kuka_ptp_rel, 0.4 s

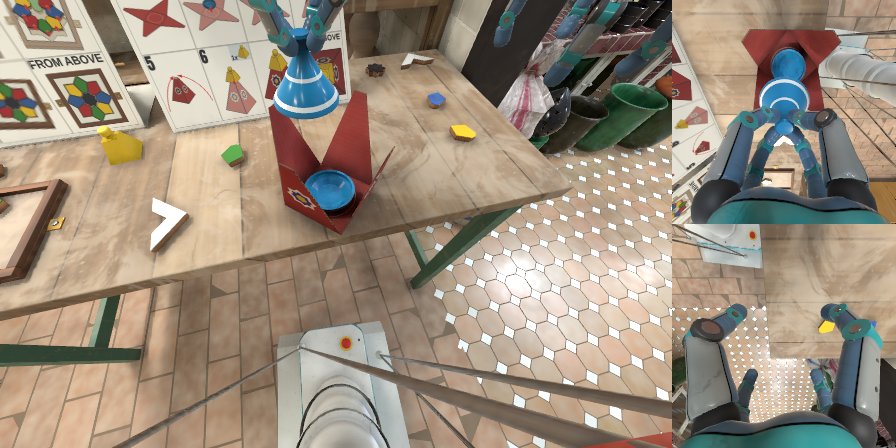R joints 76 72 -83 121 88 -75 104, 385 -282 1046, 1 0 -100, 78 -63 1, 102, tips 0 -57 123, 57 0 123, 0 58 123, -58 0 123. L joints 84 20 -73 89 -95 90 -44, 407 -11 1062, 0 1 -100, -63 -78 -1, 17, tips 0 15 123, 14 0 124, 0 -15 123, -16 0 124. Torso joints 576. Base. Head -8 60. Camera 143 -10 1153, 50 -7 -86, -14 -99 0

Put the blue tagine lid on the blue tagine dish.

R: GRIP(102.2)
L: PTP_REL {A1 -1.80, A2 -4.44, A3 -2.86, A4 -3.20, A5 -3.02, A6 -2.84, A7 0.97}
L: GRIP(1.6)
